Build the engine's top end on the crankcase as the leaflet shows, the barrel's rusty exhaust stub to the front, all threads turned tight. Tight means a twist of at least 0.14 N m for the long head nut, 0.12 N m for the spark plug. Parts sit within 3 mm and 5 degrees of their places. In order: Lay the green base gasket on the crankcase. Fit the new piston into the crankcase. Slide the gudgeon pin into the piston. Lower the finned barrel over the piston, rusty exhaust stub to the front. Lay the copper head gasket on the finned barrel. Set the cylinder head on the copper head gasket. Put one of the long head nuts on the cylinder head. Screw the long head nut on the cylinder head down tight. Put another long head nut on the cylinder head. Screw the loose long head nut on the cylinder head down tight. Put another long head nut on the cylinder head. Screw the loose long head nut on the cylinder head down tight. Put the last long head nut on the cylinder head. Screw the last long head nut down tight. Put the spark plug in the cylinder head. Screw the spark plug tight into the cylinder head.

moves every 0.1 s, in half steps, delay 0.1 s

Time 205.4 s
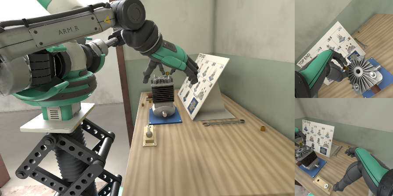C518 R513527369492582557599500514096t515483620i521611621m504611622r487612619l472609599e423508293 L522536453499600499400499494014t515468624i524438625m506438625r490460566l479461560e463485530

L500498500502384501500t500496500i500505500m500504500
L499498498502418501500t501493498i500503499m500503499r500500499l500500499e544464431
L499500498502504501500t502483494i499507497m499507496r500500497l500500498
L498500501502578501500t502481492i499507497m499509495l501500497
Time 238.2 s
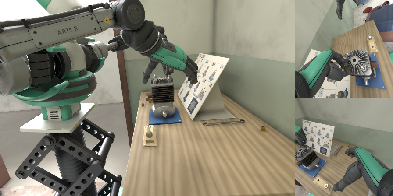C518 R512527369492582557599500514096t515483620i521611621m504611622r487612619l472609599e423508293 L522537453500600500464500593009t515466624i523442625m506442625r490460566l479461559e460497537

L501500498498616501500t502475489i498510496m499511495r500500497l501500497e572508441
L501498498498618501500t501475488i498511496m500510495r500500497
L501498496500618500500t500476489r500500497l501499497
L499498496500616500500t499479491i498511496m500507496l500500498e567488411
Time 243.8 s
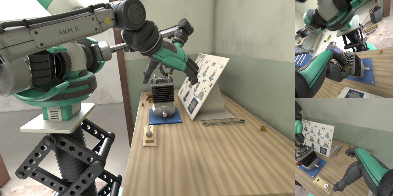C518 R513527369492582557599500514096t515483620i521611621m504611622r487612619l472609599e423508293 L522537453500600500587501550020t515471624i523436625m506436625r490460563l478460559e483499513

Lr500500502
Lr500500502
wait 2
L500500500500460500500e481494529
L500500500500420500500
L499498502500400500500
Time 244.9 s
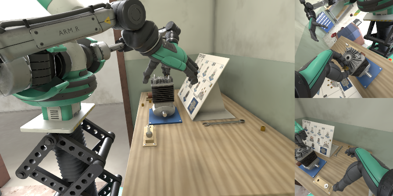C518 R513527369492582557599500514096t515483620i521611621m504611622r487612619l472609599e423508293 L522537453500600501513499599020t515471624i523436625m507436625r490460566l479460559e466498532

L498500501498398499500t500497500i500502500m500503500
L498498501500398500500t500495500i500504500m500505500
L499498498500406500500t500495500i500504500m500505500
L499498498498440499500t500495500i500504500m500505500e483482505
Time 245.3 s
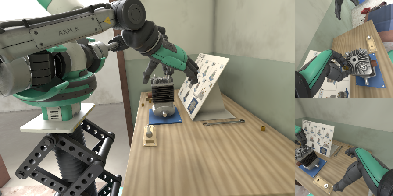C518 R513527369492582557599500514096t515483620i521611621m504611622r487612619l472609599e423508293 L522537453499600501444499583013t515468625i523439625m507440625r490460566l479460559e457495538

L499498498498476499500t500495500i500504500
Lt501493497i500502499m500503498
L500500500500506500500t502481492i499507497m499508495r500500497l500500498
L500500500500540500500t503475489i498509496m499511494
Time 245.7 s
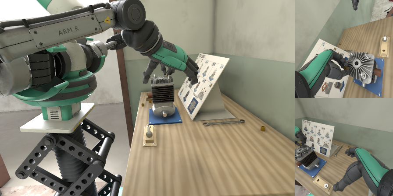C518 R513527369492582557599500514096t515483620i521611621m504611622r487612619l472609599e423508293 L522537453500600499430500571008t515466625i523442625m507442625r490460566l479460559e456493538

L502498499500578500500t503474489i498510496m499511495r500500497l501500497
L501498498500598500500t503469485i498513494m499514493r500500497
L501498496500602500500i498514494r500500497l501500498
L501496496500604500500t499470485i497515494r500500497l500500498e560506457
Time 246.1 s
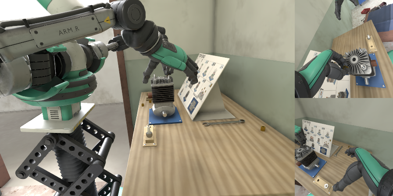C518 R513527369492582557599500514096t515483620i521611621m504611622r487612619l472609599e423508293 L522537453500600500477500597001t520461623i524443624m505448622r490460562l479460556e462497535

L501496496498604501500t496474487m501504498r500500497l500500498
L498496494498602501500t492478489m501501500l500500498
L500498494500602500500t489483492i498513495m501490506r500499498l500499498e568502427
L502498493500602500500t494488496i499510497m500495505r500499498l500499498
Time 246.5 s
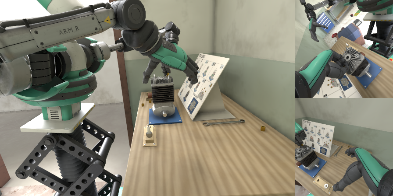C518 R512527369492582557599500514096t515483620i521611621m504611622r487612619l472609599e423508293 L522537454500600499548501588000t524451619i522444624m505460616r490460559l479460553e475499523

L503498491500596500500t494494498i499508497m501493505e554494423
L503500489501562502500t494502501i500505498m501489506r500500501l501501501
Lt492513504i500498499m501483507r499499504l500501502
L500500492502504499500t490521506i500494500m501477509r500501505l500501505
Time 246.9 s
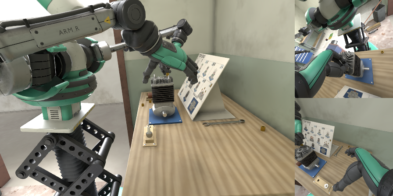C518 R513527369492582557599500514096t515483620i521611621m504611622r487612619l472609599e423508293 L522537454499600499586501550000t525449619i524441625m505459616r491459558l479460553e482498513

Lt489524506i500495500m501476509
Lt487528506m501473510r500500502
Lt489520502m501471510r500500502l500500502
Lt498503500m501472508
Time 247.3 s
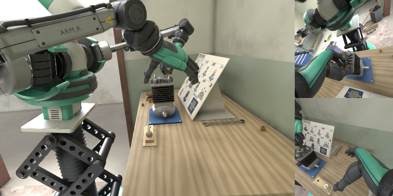C518 R513527369492582557599500514096t515483620i521611621m504611622r487612619l472609599e423508293 L523537453500600499587501550012t516470624i524436625m505449619r490460562l479461557e483498512

Lt502496500m500496501r500500502l500500502
Lm500507499r500500502
Lt502497500m500510498
Lm500506499
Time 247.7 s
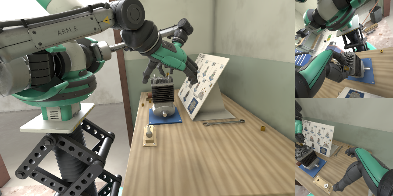C518 R512527369492582557599500514096t515483620i521611621m504611622r487612619l472609599e423508293 L522537452500600500587500550024t514472625i524436625m506430626r490460565l478461559e483498512

hold
hold
hold
hold
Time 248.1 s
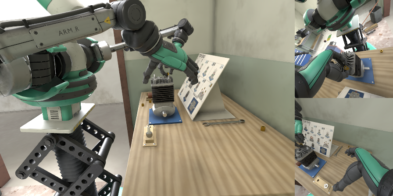C518 R513527369492582557599500514096t515483620i521611621m504611622r487612619l472609599e423508293 L522537453500600500587500550020t515471624i524436625m506436625r490460566l478461559e483498513

L501500502500458500500
L500500500500416500500t500498500i500503500m500503500e455502566
L499498502500396500500t500495500i500505500m500505500
L497498503500400500500i500505500m500505500
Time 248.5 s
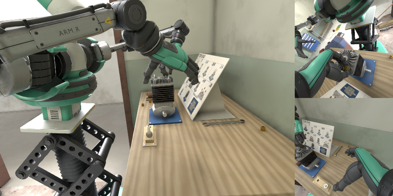C518 R513527369492582557599500514096t515483620i521611621m504611622r487612619l472609599e423508293 L523537452500600500562500578018t515470624i524437625m506437625r490460566l478461559e479498519

L498498501498434501500t500495500i500505500m500505500e456494547
Lt500495500i500505500m500505500
Lt500495500i500505500m500506500
L499500498500506500500t500493498i499503499m500503499
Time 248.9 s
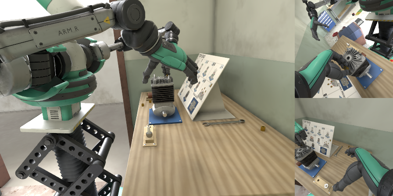C518 R512527369492582557599500514096t515483620i521611621m504611622r487612619l472609599e423508293 L522537453499600500528500596008t515466625i524443626m506443626r490460566l478461559e470497528

L500500500499542498500t502479491i498509496m499507495r500500498l501500498
L500500500499582498500t504466483i497515493m499512492r500500497
L501498498500602500500t504464481i496517492m499515491l501500497e561502425
L499498496501600502500i496518492m500515492r500500497
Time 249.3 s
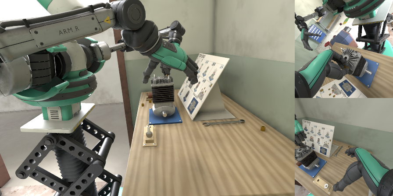C518 R513527369492582557599500514096t515483620i521611621m504611622r487612619l472609599e423508293 L523537453500600500562500579001t518462624i524444625m505446624r490460563l479461558e475498523

L497496497500566500500t500468483i496521491m500512494r500500497l500500498
Lt498477489i497517493m501501500r500500498
L495496489500506500500t499497499i499499500m500494504r500500501l500500501
Lt501506502i500492502m500490505
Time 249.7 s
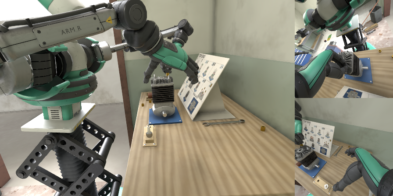C518 R513527370492582557599500514096t515483620i521611621m504611622r487612619l472609599e423508293 L523537455500600499586501550000t518455621i522449624m505460617r491460561l479461555e482499513

Lt501507502i500491502m500489505
Lt500506501i500492502m500489505r500500501
Lt499504500i500495500m500488505
Lt498506500i499494500m500482507r500500501
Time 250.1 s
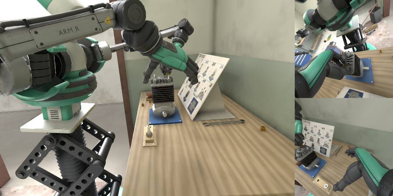C518 R513527369492582557599500514096t515483620i521611621m504611622r487612619l472609599e423508293 L523537453499600500587501550001t521463624i523439626m505456617r491460563l479461557e483498513

Lt495507500i500495500m500480507r500500502l500500502
Lt494507500i501498500m501479507
Lt496504501m501491503r499500502
Lt499500501m501500501l500500501
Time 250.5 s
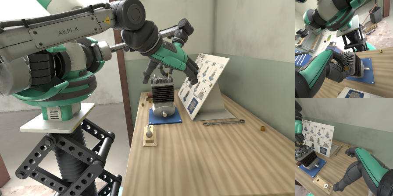C518 R513527369492582557599500514096t515483620i521611621m504611622r487612619l472609599e423508293 L522537453499600500587501550022t516471624i523435626m505433626r491460564l479461558e483498512

Lr500500501
Lm500503499
hold
hold
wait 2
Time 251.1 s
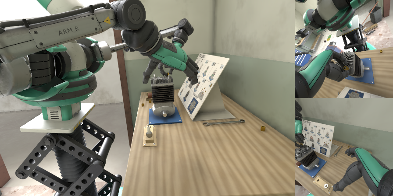C518 R513527369492582557599500514096t515483620i521611621m504611622r487612619l472609599e423508293 L522537453499600500587501550020t515471625i524435626m506436625r490460566l479461559e483498513

hold
L500500500500474500500e485496521
L500500500500446500500t500496500i500503500m500502501
L498498501500434500500t500494500i500506500m500504501
L498498501500438500500m500505500
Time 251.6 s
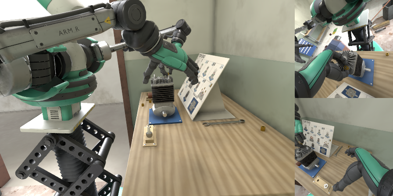C518 R513527369492582557599500514096t515483620i521611621m504611622r487612619l472609599e423508293 L522537453499600500572500569016t515469625i524437626m506437626r490460566l479461559e480498516

L498498501498460501500i500506500m500506500e472496533
L500500500498484501500t500500499i500506500m500506500
Li500506500m500506500
L500500500500504500500t500497499i500502499m500502499
